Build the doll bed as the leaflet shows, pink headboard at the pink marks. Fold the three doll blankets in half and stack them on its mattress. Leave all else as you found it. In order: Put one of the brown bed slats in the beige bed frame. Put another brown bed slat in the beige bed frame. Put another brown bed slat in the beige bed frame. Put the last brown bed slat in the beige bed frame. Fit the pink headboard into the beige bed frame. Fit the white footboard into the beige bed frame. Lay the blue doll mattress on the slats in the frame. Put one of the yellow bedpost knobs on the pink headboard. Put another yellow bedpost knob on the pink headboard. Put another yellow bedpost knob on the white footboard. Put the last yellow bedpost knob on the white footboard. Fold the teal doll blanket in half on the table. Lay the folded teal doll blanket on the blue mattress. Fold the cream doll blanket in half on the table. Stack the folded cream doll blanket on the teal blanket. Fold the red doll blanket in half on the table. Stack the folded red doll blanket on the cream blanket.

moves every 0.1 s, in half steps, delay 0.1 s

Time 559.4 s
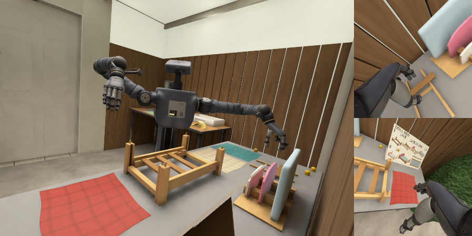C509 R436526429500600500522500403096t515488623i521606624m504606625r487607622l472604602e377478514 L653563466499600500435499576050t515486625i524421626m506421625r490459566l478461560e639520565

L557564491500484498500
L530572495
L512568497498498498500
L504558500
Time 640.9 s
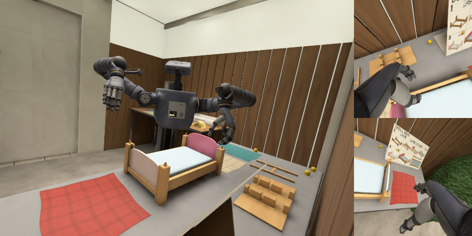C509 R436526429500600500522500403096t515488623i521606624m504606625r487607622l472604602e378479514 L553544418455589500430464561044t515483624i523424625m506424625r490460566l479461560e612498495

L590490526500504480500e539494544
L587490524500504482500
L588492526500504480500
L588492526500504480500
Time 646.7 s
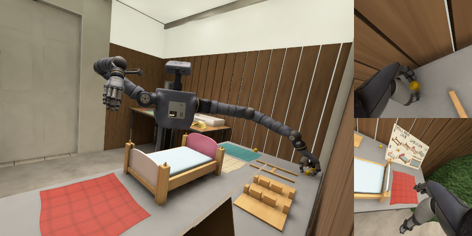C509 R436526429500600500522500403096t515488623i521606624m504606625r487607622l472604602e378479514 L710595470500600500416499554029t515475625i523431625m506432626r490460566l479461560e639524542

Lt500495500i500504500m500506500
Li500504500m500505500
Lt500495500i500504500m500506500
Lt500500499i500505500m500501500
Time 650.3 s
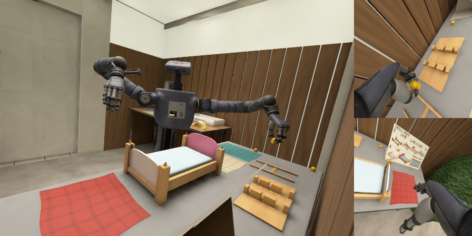C509 R436526429500600500522500403096t515488623i521606624m504606625r487607622l472604602e378479514 L629546448500600500480500598015t513468624i525438625m506439626r489457556l478458550e639512550

L403486483500530502500t504473489i496516494m500516492
L406488485500530502500
L404490487500530500500
L404492487500530500500t503472489m499515493
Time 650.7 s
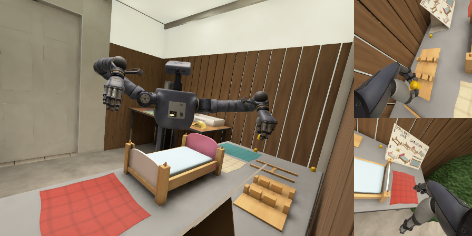C509 R436526429500600500522500403096t515488623i521606624m504606625r487607622l472604602e378479514 L608543445500600500503500600016t514469624i524437625m507439626r489457556l478458550e638509542

L404496489500532502500
L402496489500532502500e489482457
L404496489500532500500t504470487i497518493m500516491e484476451
L404496489500532500500t503472489i497517494m500515492e482478450
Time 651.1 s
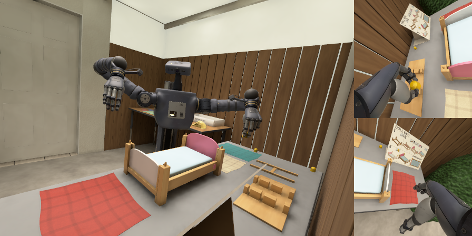C509 R436526429500600500522500403096t515488623i521606624m504606625r487607622l472604602e378479514 L587542442501600500527500596016t514469624i524437625m506439625r489457556l478458550e636505533

L402498489500530502500e480482446
L414506490500526502500t503472489
L435520491500518500500
L455528495500508500500t504468486i496519492m499517491
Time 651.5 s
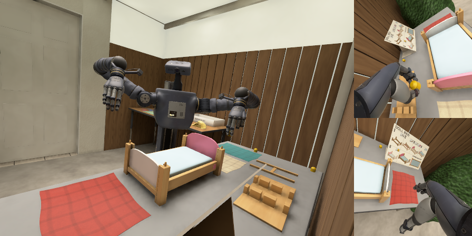C509 R435526429500600500522500403096t515488623i521606624m504606625r487607622l472604602e378479514 L568543440501600501545499589016t515469624i524438625m506439625r489457556l478458550e632503522

L473526497t503472489i496517493m500515492
L488518499m500515492
L496508500498500502500
hold
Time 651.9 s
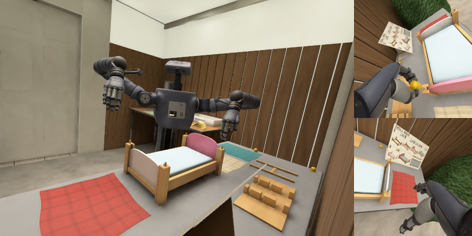C509 R436526429500600500522500403096t515488623i521606624m504606625r487607622l472604602e378479514 L564547440500600500546500589016t515469624i523437625m506439625r489457556l478458550e631504519

hold
L502502500t504470487
L500506500500500498500
L500512500t504468487i498519493m499516492
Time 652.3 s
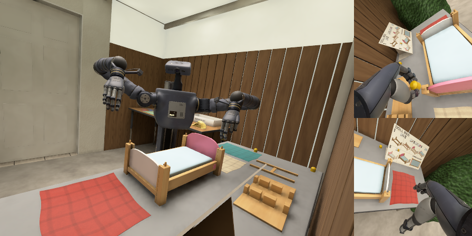C509 R436526429500600500522500403096t515488623i521606624m504606625r487607622l472604602e378479514 L565548440500600500546500589016t515469624i523437625m506439625r489457556l478458550e631504519

L500516500500500498500
L500520500500500496500
L498522500t503472488i496518493
L498524500498500498500t503473489m501515492
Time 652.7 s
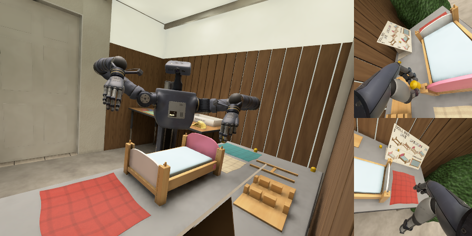C509 R436526429500600500522500403096t515488623i521606624m504606625r487607622l472604602e378479514 L565552439502600500546499589015t515468624i525437625m504440625r489457556l478458550e631505519

L500522500498500498500
L500520500500500498500
L500516500e500498500
L500512500
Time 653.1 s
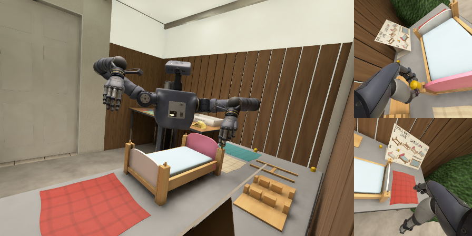C509 R436526429500600500522500403096t515488623i521606624m504606625r487607622l472604602e378479514 L565557439503600499546499589015t516468624i524437625m506440625r489457556l478458550e631506518

L500506500
hold
hold
hold
L500502500
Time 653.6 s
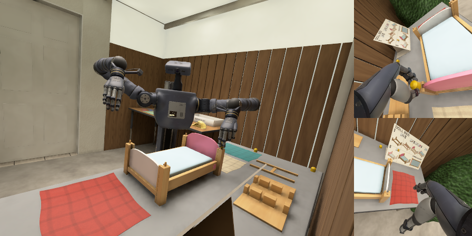C509 R436526429500600500522500403096t515488623i521606624m504606625r487607622l472604602e378479514 L565558439503600499546499589015t516469624i524437625m506440625r489457556l478458550e631506518

hold
L500504500
L500508500
L500510500
